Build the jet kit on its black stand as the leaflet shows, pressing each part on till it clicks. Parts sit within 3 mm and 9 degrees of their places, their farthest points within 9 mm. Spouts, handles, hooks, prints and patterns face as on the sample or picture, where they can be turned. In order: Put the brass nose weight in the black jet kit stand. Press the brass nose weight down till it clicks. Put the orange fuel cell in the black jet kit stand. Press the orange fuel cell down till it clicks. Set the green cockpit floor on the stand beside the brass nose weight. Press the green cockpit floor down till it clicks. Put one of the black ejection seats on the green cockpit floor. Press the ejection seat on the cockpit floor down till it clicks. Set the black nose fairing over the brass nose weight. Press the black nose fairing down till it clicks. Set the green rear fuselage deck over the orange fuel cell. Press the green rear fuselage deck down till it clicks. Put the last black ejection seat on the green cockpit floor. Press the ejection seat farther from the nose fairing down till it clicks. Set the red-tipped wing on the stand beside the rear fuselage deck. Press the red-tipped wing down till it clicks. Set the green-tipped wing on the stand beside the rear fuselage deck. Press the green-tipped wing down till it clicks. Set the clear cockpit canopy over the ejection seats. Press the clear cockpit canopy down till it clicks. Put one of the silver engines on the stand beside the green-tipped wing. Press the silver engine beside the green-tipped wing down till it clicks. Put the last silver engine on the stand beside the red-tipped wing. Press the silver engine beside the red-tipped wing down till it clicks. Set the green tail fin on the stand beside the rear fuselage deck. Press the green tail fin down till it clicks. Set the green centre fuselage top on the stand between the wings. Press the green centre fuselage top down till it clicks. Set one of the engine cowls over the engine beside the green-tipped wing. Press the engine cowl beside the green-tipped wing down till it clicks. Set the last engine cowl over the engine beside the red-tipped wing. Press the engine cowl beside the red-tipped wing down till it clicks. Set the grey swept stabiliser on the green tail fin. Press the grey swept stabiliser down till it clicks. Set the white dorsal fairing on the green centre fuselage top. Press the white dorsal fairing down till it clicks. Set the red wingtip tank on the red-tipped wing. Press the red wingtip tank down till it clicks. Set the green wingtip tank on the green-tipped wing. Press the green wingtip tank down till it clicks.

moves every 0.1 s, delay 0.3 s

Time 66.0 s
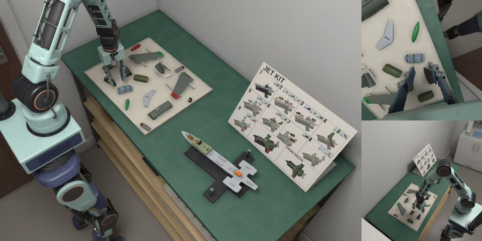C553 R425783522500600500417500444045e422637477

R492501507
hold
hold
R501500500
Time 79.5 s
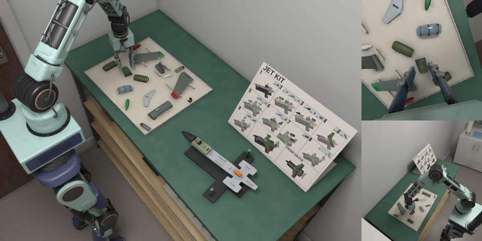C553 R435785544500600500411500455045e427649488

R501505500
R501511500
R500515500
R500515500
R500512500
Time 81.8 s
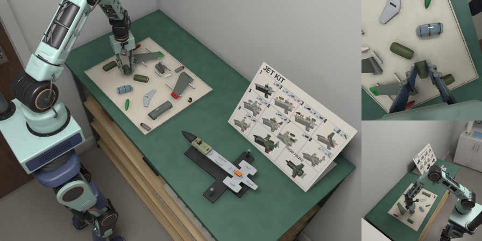C553 R436787543500600501410501457035e427651489

R540486452499523501500
R540488451499525500500
R540490450499527500500
R541491449499529500500
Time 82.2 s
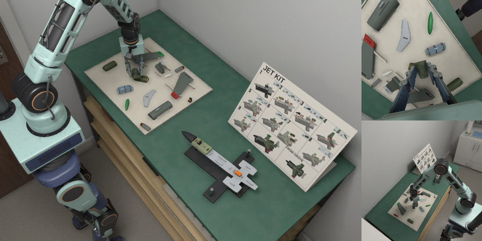C553 R450779526500600501402500481035e430642477

R541492450499530500500
R540492450500531500500
R541492449500533499500
R542493449499534499500
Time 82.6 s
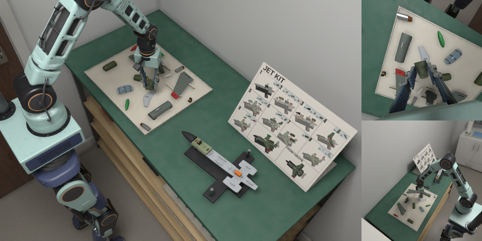C553 R468775504500600500403500523035e433637464

R541494450499534500500
R542494449499535500500
R541494449499534500500
R541495450499534500500
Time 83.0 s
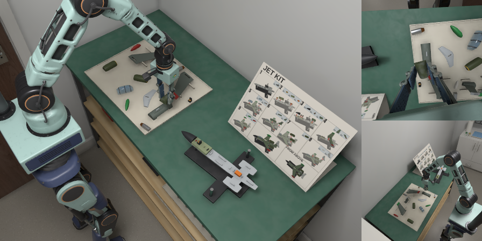C553 R486771482500600500426500567035e436635455

R541495449500534499500
R542495449500533499500
R540496450499531500500
R541497450499531500500
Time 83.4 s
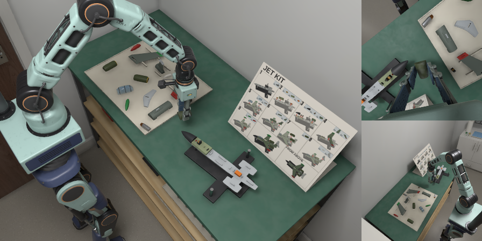C553 R504769460499600500470500596035e442638448

R542498449500530499500
R542498448500528499500
R541500448499526499500
R541502449499525499500
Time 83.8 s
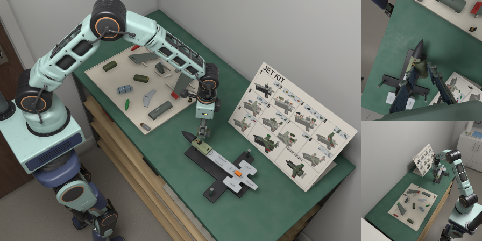C553 R522767438499600500518500598035e451645442

R539505452500521499500
R536509457500517499500
R528512466499513499500
R517514481499508499500
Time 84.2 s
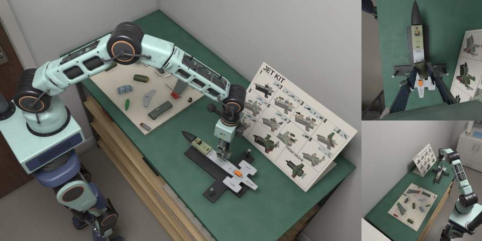C553 R539767415499600500554500584035e461658434

R508510492
R503505498500501498500
R501501500
hold
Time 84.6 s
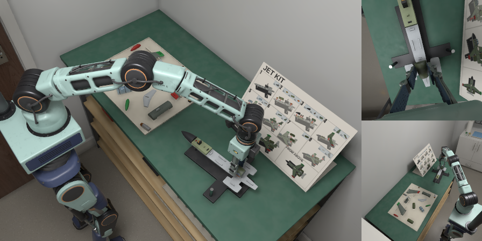C553 R549772403499600500568501573035e469676425

hold
hold
R501503500
R501506500
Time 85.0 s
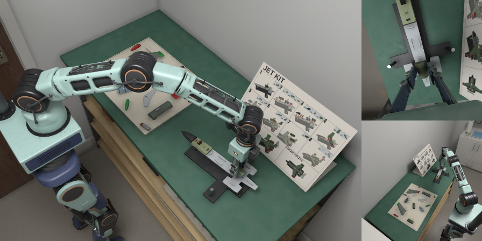C553 R550773403500600500568500573035e469676424

R500509500
R500509500
R500507500
R500504500
R500502500
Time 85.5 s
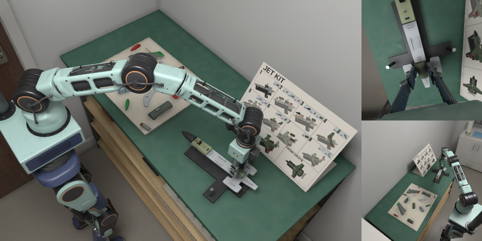C553 R550775403500600500568500573035e470678424

hold
hold
R500500500500500500507
hold
